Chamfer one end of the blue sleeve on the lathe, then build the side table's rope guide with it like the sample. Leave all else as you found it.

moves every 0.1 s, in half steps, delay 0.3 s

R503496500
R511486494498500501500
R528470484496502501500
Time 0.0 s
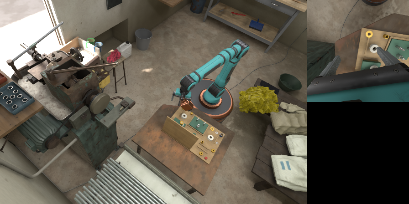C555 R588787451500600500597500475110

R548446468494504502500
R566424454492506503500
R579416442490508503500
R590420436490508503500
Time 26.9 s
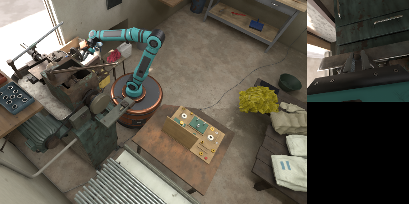C555 R379794548455564438581500442019

R503380500
R531386481500500500500
R561408461
R581434445
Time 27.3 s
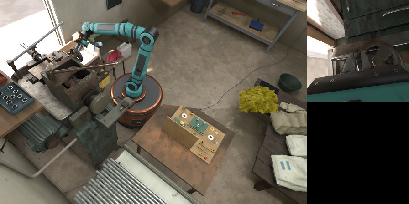C555 R368781557455564438581500442019

R592476436
R596518434
R581560445
R564590458
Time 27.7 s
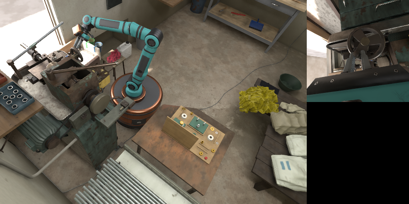C555 R377763550455564438581501441019

R533612480
R504620499
R471614525
R443596544
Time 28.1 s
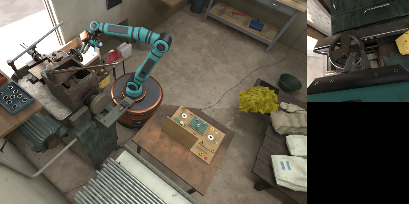C555 R390771541455564438581501442019

R418560561
R404520572
R407476569
R421442561
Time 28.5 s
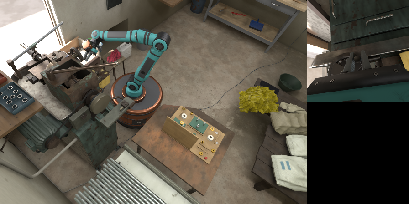C555 R386792543456564437582500442019

R443410544
R470390526
R501382502
R531386481
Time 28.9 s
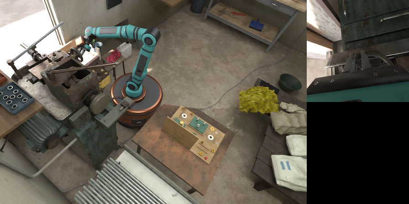C555 R372790554456565438581500442019

R561406461
R583436444
R597480436
R597522433
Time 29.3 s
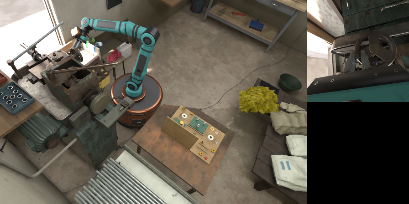C555 R370768555455565438581500442018

R583564444
R563592457
R534612479
R504622499
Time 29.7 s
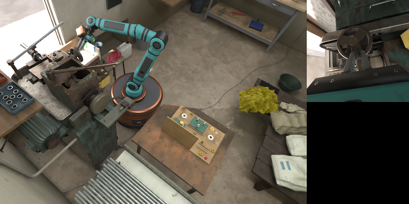C555 R385765544454564438581501441019

R470614523
R443594544
R418560561
R405522570
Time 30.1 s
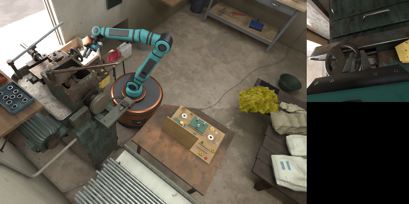C555 R391781540455564438581501442019

R407476569
R421442561
R445410543
R470390526
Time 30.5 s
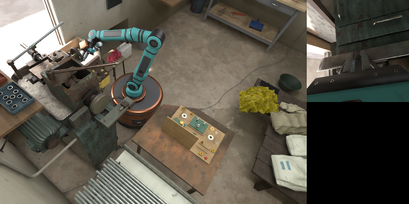C555 R379793548456564438581500442019

R501382502
R531386481
R561406461
R581434445
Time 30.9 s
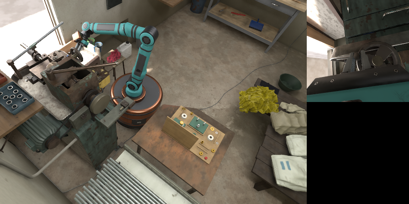C555 R368781557456565438581500442019

R594478438
R596520434
R583562444
R564590458
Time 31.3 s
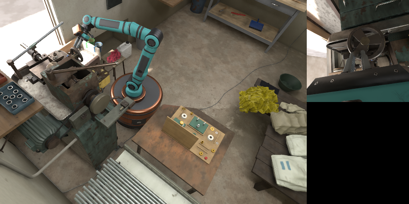C555 R375763551455564438581501441019

R534612479
R504620499
R468614524
R441596545
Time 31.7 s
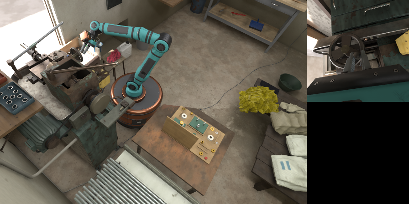C555 R390770541454564438581501441019

R431562551
R440526546
R466504528
R487498515
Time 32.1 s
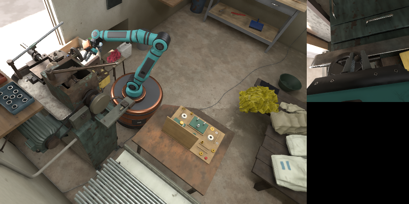C555 R388790542455564438582500442019

R498498507
hold
hold
R502498503500500500517
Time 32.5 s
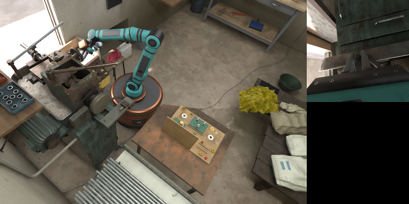C555 R380794548456564438581500442019

hold
hold
hold
R506492508
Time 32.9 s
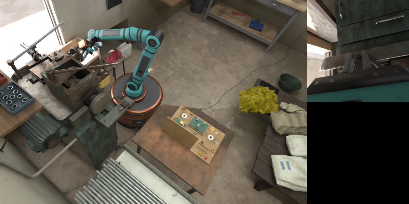C555 R380793548455564438581500442036

R516476521
R524448532502500499500
R532420536506500495500
R529396528511500491500
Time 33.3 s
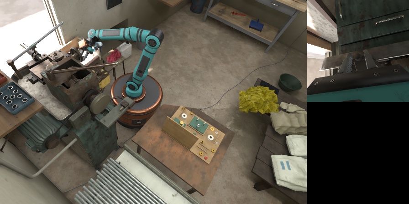C555 R380793549456564438581500442036

R523384513519500488500
R516378501523500484500
R510376493527500482500
R501384479527500479500
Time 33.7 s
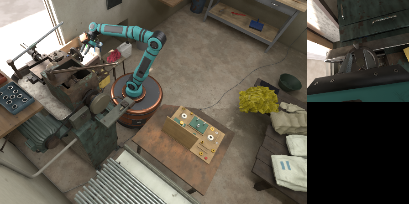C555 R385776555458570442581500442036

R486402455529500478500
R469434430530500480500
R453468413527500482500
R446492403525500483500
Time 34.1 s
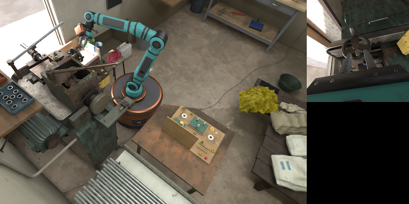C555 R386757552467582453581500442036

R442506398522500483500
R448514406519500485500
R458524426513500490500
R473524452
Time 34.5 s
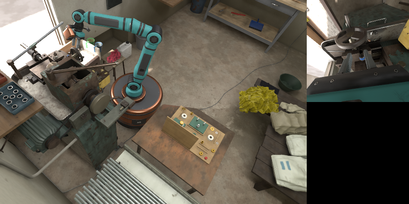C555 R376752534479593471581500441036

R487516477
hold
R502500499
hold
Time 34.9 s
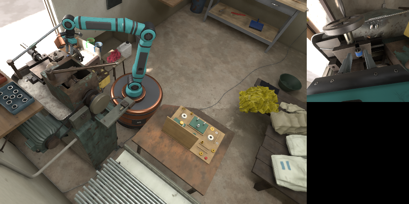C555 R370756524483596477581500441036

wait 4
R503512500
R503526500
R503536500
R501534502
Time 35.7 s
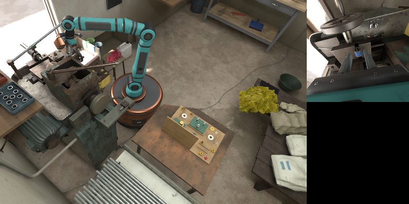C555 R370756524483596476581500441036

R504522502
hold
R503500500
hold
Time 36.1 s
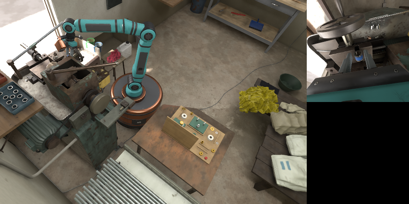C555 R370763524483596476581500441036

hold
hold
R504498502500500500483
hold
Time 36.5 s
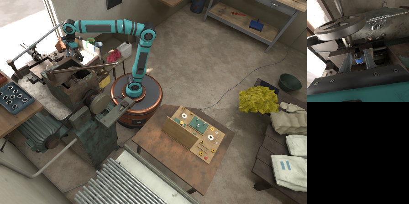C555 R370764524483596476581500441036

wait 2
R501492502500498500500
R500472500500494500492
R502444499500488500500
R500408497500482500500
